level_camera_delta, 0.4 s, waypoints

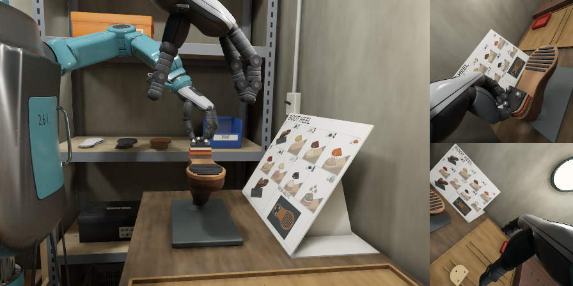R -16 -4 400, 0 100 0, 97 0 24, 96, tips 15 -12 123, 21 106 124, 4 106 125. L -41 112 851, -1 100 1, -96 -1 27, 19, tips 15 -29 124, 24 -63 125, 6 -64 125. Base. Camera 314, 0 15 99, 100 -2 0

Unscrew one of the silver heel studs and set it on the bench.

R500501500 L502500498499566500499t500500500i500500500m500500500
